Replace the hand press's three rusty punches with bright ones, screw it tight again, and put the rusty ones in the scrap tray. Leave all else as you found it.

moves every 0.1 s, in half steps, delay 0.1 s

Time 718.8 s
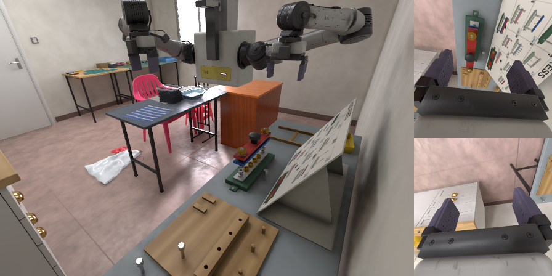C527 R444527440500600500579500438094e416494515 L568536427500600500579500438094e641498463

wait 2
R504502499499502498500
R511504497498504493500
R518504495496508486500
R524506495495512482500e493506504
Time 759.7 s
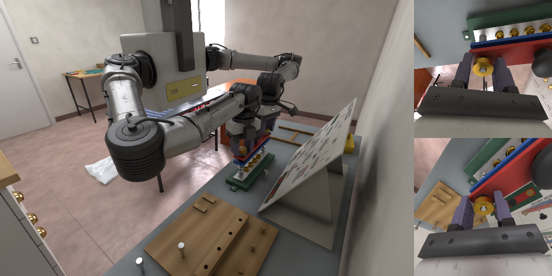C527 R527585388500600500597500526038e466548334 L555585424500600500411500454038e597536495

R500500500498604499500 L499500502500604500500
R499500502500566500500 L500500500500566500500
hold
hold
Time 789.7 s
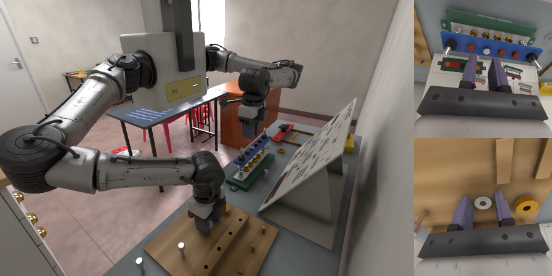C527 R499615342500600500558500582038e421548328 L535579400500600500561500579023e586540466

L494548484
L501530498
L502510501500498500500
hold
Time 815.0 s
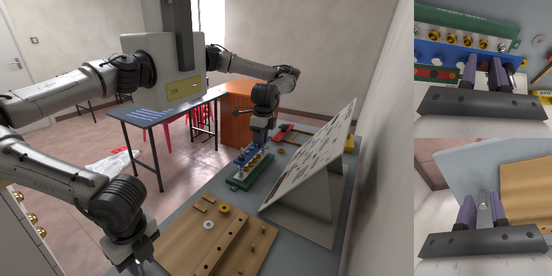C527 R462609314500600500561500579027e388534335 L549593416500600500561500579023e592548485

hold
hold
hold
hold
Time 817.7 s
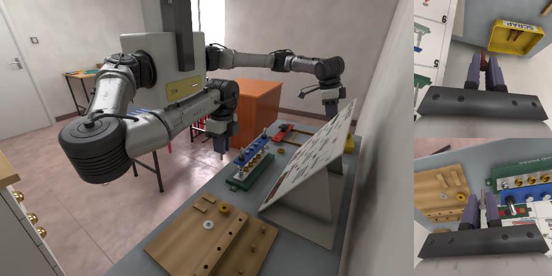C527 R513581385500600500561500579013e455543329 L626576434524596486552500586013e597534521

R581480567 L570564518496496493500
R581480567 L547580511495498494500
R579480566 L524574505497498495500
R579482565 L508556500
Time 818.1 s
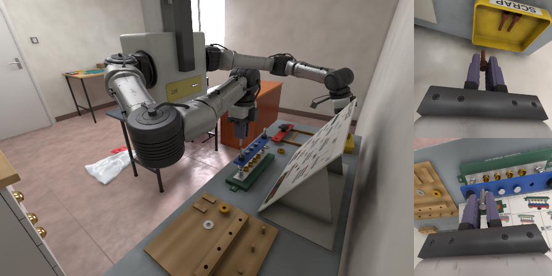C527 R530576400500600500561500579013e479542338 L642589438529594483550500587013e597540521

R578496562 L501530498
R571514556
R546532536 L498502499
R518542516
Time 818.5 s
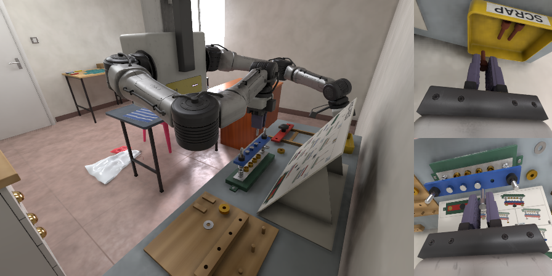C527 R547575414500600500561500579013e496542351 L643596438530594483549500587013e596543520

R502532501
hold
hold
hold
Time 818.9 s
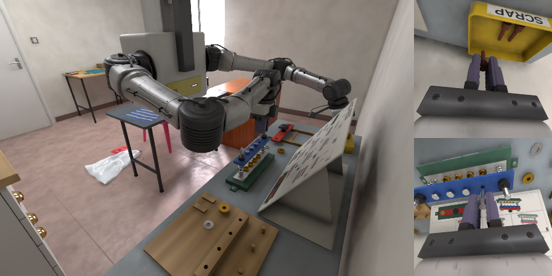C527 R550581416500600500561500579013e497545354 L643596438530594483549500587013e596544520

R498510499 L503522505
R498520499 L506546508
R498520501 L505554510
R500514500 L504546509500500500510
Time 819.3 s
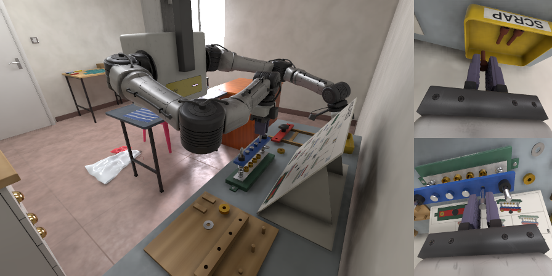C527 R549583416500600500561500579013e497546354 L644601439530594483549500587013e596546520

L503526505
R500502500502500501500
R500500500
hold
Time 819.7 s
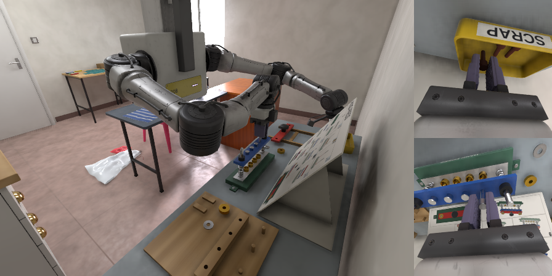C527 R549585416500600500561500579013e497547354 L644608440530594483549500587019e595548520

hold
hold
hold
R500516500 L494474505501502504500
R500532500 L482452511504504507533e506468514
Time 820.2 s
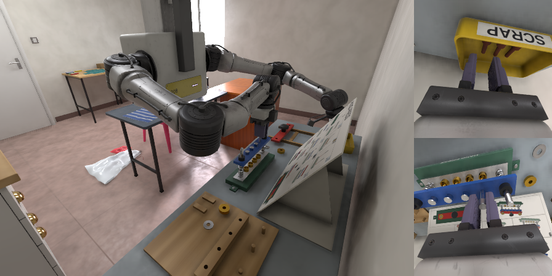C527 R549585416500600501561500579013e497547354 L644607440530594483549500587023e595548520

R500536500 L458450530507504510500
R502530501500500500510 L432462547509506513500
R499518502500500500509e498502499 L415474557509508513500
L410482559508506515500
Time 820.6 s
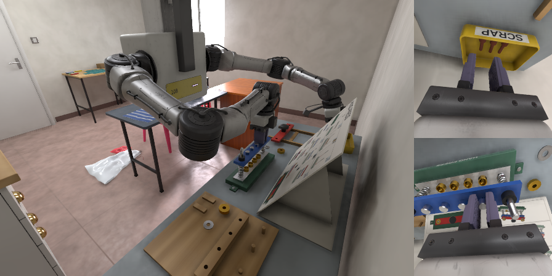C527 R550592416500600501561500579013e496551354 L636598446523596486552500585030e595542528

L410486559508506515500
L410488559509506513500
L409488561509506513500
R498500499 L409490561508506515500
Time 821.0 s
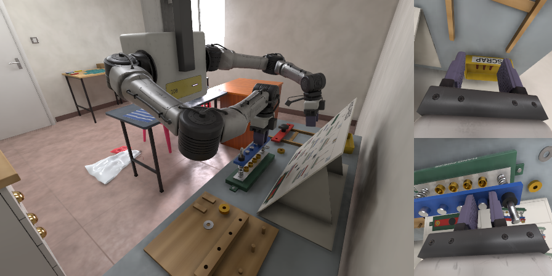C527 R550593416500600501561500579022e496551354 L616594459513599491556500583056e592539542

L412500558508508515500
L422512552509508513500
L446530536509506511500e489496522
L474540517506502508500
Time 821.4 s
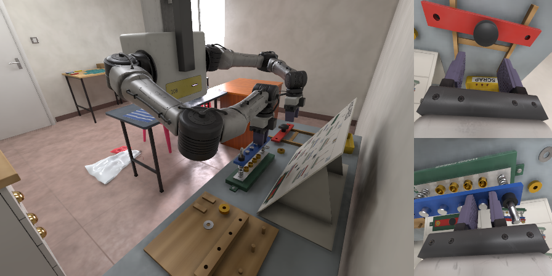C527 R549593416500600501561500579022e496551354 L598594472504600497561500579056e587538554

L493528504503502505500
hold
hold
L500500500
